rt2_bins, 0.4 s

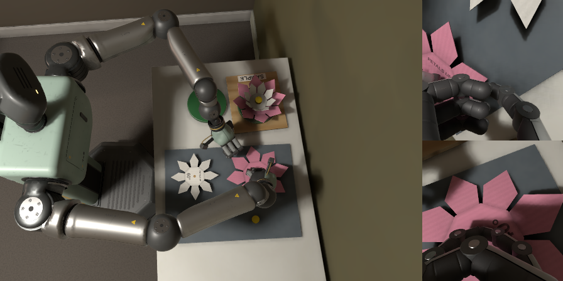R 740 -45 35, 12 51 -85, 97 -23 0, 0, tips 0 -22 138, 23 -40 43, 0 -12 141, -23 -40 40. L 616 36 30, 34 -40 -85, -53 66 -53, 0, tips 0 0 145, 23 -11 108, 0 -11 108, -23 -11 108. Base. Camera 553 -329 1291, -1 31 -95, 100 2 0

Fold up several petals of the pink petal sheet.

0 128 128 128 128 128 128 255 128 127 129 128 128 128 128 128 128 128 128 128 136 114 127 128 128 128 255 128 128 128 128 128 128 128 128 128 128 128 128 128 128 128
